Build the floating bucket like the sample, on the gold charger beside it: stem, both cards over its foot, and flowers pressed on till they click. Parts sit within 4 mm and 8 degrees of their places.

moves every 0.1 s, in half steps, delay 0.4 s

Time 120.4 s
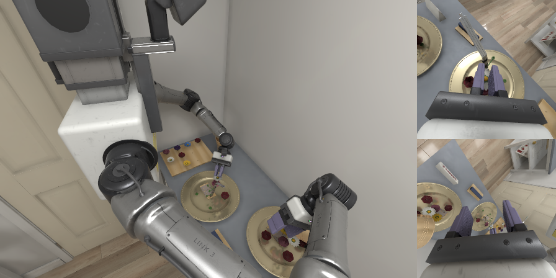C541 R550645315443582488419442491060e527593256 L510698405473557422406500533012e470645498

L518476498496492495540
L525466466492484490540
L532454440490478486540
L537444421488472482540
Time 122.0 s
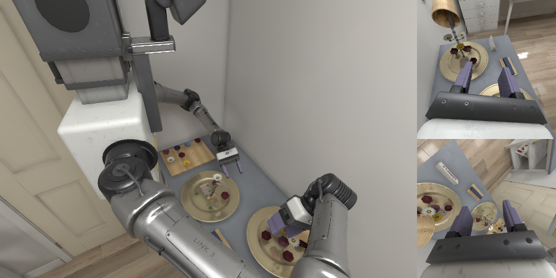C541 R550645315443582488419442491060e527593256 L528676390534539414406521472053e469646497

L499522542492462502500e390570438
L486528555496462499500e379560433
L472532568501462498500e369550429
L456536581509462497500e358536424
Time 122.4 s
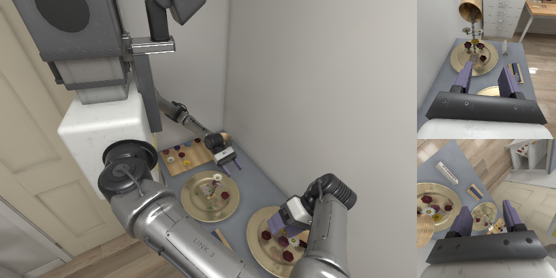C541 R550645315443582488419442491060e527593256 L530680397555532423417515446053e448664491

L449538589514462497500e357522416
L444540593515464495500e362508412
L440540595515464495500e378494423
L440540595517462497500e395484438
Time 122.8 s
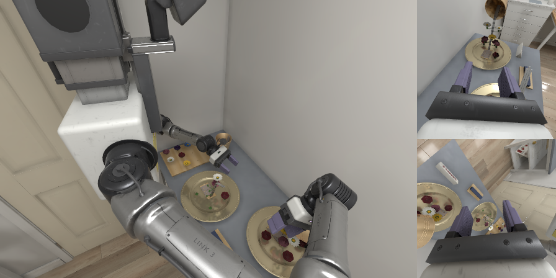C541 R550645315443582488419442491060e527593256 L528685408574529439434513426053e424676479

L442540596518462495500e408480443
L440540595515464495500
L438540591512464496500
L435540584506466502500
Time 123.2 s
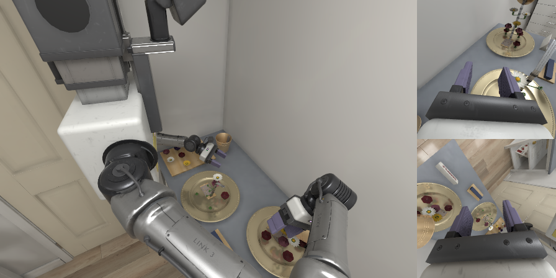C541 R550645315443582488419442491060e527593256 L516693427587532464456522413053e396678463

L431544577499468509500
L426546569490472515500
L420548560484476518500
L418550556479476522500
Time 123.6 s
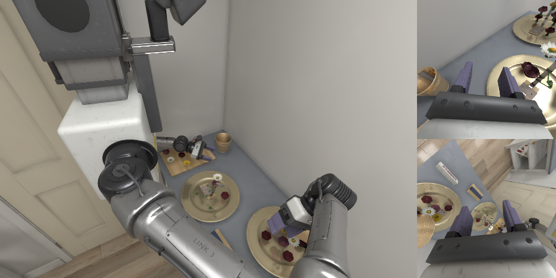C541 R550645315443582488419442491060e527593256 L503701447594532491480533408053e379673452

L416550555476476522500e464472482
L417550554476478522500e469476482
L416550552479478522500e475478484
L422546550480480520500e479484484
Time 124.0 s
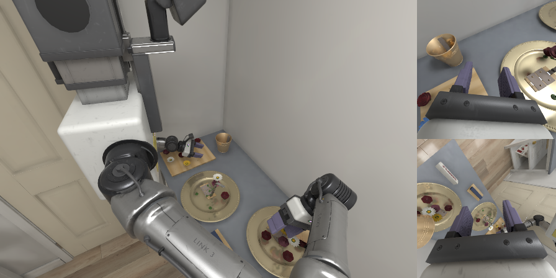C541 R550645315443582488419442491060e527593256 L488711461591541507496526404053e369667445

L432542542481482519500e485486490
L450530532486486515500e492494490
L467520521491490511500e498500484
L485510509e501504484
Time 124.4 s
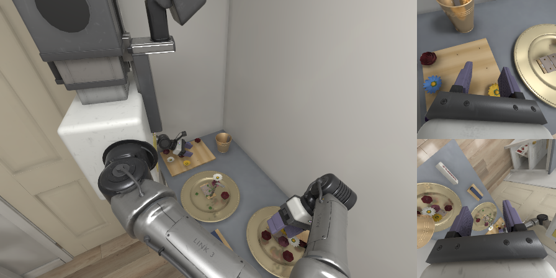C541 R550645315443582488419442491060e527593256 L470721473581557513509510401053e362661442

Le501504491
hold
hold
L500506500
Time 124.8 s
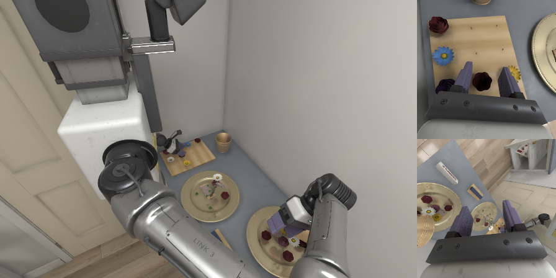C541 R550645315443582488419442491060e527593256 L459728480573566515519501402053e360660440

L500514500
L500524500498500499500
L499530497
L498532499
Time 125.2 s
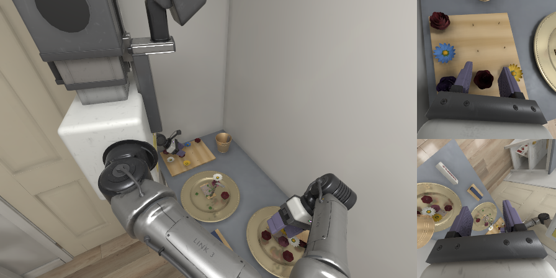C541 R550645315443582488419442491060e527594256 L458728480573567515520500402053e360660439

L498528499
L500518500
L500510500
L500506500
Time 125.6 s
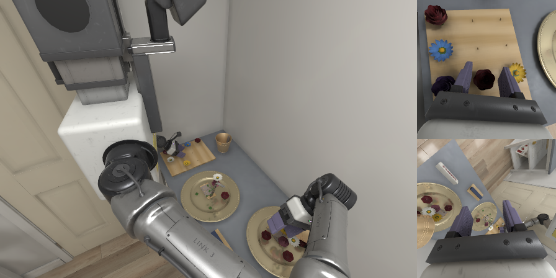C541 R550645315443582488419442491060e527593256 L458732480573566514520500402053e361661442

hold
hold
hold
L500500500500498500484
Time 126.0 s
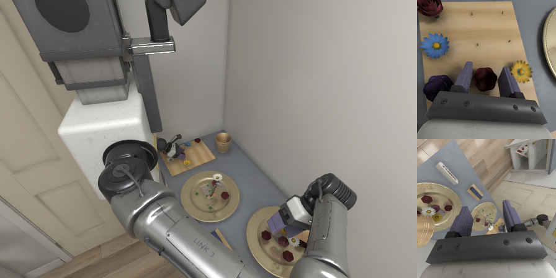C541 R550645315443582488419442491060e527593256 L458737480573566514520500402053e362661444

hold
hold
hold
hold
hold
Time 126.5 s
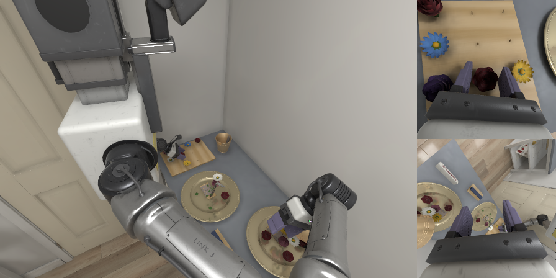C541 R550645315443582488419442491060e527594256 L458737480573567515520500402053e362662443

hold
hold
hold
hold
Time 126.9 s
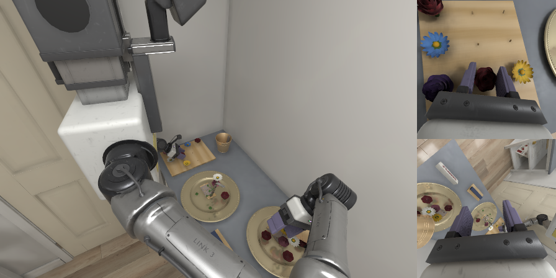C541 R550645315443582488419442491060e527594256 L458737480573567515520500402039e362662443

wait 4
L500496500
L500492500
L500488500
L500484500
L500484500
L500490500
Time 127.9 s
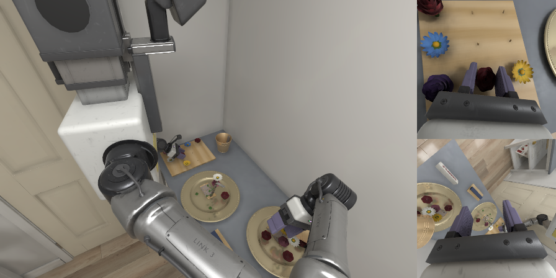C541 R550645315443582488419442491060e527594256 L458737480573567515520500402037e362662443

L500496500
hold
hold
L500496500
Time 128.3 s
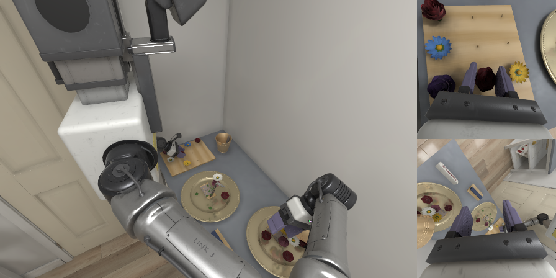C541 R550645315443582488419442491060e527594256 L458734480573567515520500402037e361661441

L500490500
L500484500
L499482497
L502482487500502500500
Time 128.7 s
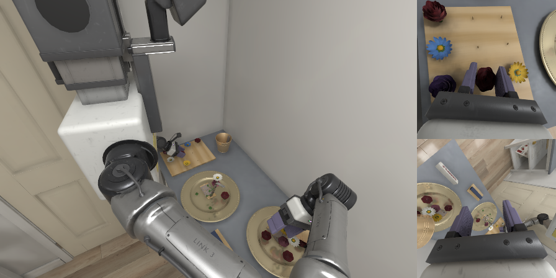C541 R550645315443582488419442491060e527594256 L458733480573567515520500402037e361661441

L506480473499506502500
L514484449499512502500
L518488428499518502500
L524492408499522502500e499502476
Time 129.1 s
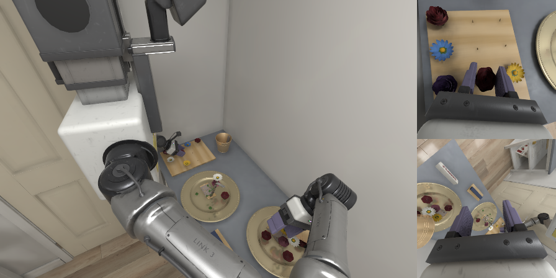C541 R550645315443582488419442491060e527594256 L458730479573567515520500402037e360661439

L528496399498524503500e504506472
L528502394498524503500e509510468
L528506394499524502500e512510467
L528508394498524499500e514512471
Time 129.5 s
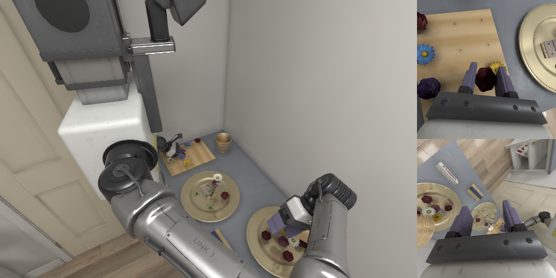C541 R550645315443582488419442491060e527594256 L461727468573568507511499401037e360660435

L528508394499524497500e515512474
L526510395499524497500e516514475
L526512395501524498500e519516474
L525516404501522498500e521518478
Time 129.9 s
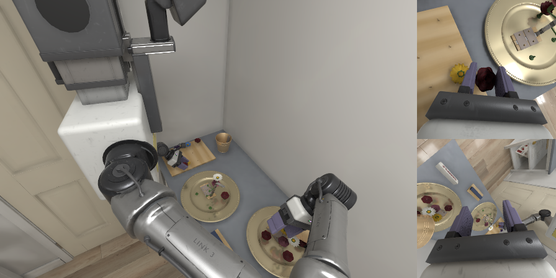C541 R550645315443582488419442491060e527593256 L467727446572569494494499400037e361662428

L523518417499520497500e523516484
L515516440499514497500e518512490
L511512462501510498500
L505506482
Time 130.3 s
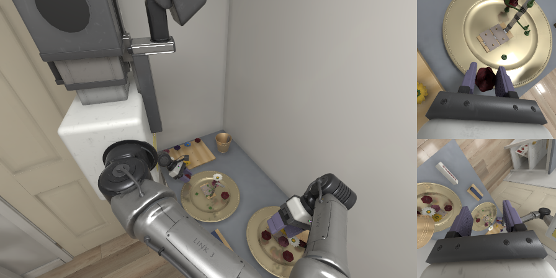C541 R550645315443582488419442491060e527594256 L473730424571568482477499403037e365665422

hold
L500500500
hold
hold
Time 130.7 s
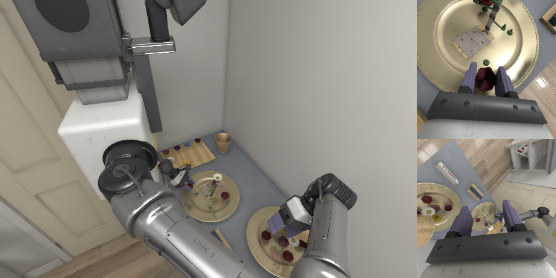C541 R550645315443582488419442491060e527593256 L476733413570567476468500405037e369668419

L506500499
L512502496
L524502492
L534502489
L536502488
L533502490497500501500
